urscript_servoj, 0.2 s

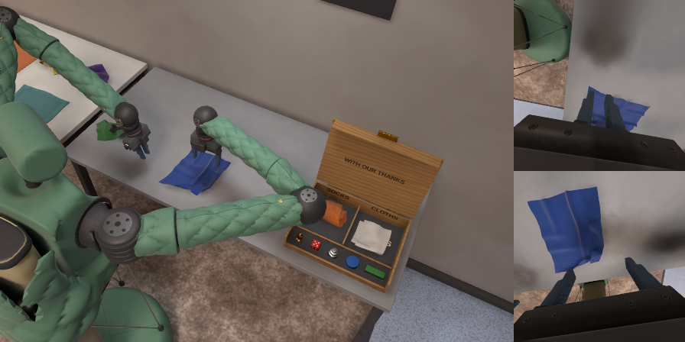R joints 92 58 -92 128 -85 91 -109, 586 -222 966, -8 0 -100, -1 -100 0, 90. L joints 120 32 -126 134 -88 49 5, 528 31 929, 3 -17 -98, 100 0 3, 20. Torso joints 625. Base. Camera -353 -814 2258, 58 23 -78, 42 -91 4
servoj([1.6083, 1.0040, -1.6040, 2.2343, -1.4855, 1.5836, -1.9050]) # right
rq_move(46) # right
servoj([2.0895, 0.5499, -2.2043, 2.3398, -1.5308, 0.8588, 0.0869]) # left
rq_move(209) # left
set_torso([0.625])
set_base([0.000, 0.000, 0.0000])

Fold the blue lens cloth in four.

servoj([1.6121, 1.0037, -1.5986, 2.2285, -1.4752, 1.5893, -1.9114]) # right
servoj([2.0841, 0.5670, -2.1939, 2.3248, -1.4674, 0.8665, 0.0213]) # left
